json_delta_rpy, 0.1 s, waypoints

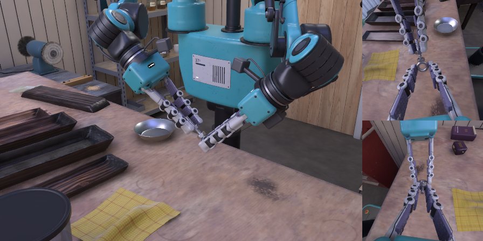R 612 356 129, -18 69 -70, 98 7 -19, 15. L 598 407 100, 19 -68 -71, -96 -26 0, 30. Camera 1123 827 443, -66 -63 -41, -68 73 -3

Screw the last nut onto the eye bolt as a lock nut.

{"right": {"position": {"x": -1.7, "y": 6.3, "z": -8.1}, "rotation": {"roll": -2.7, "pitch": 7.2, "yaw": -7.7}, "grip": 0.00}, "left": {"position": {"x": -0.5, "y": -0.5, "z": 0.2}, "rotation": {"roll": -0.1, "pitch": 0.0, "yaw": -0.1}, "grip": 0.18}}
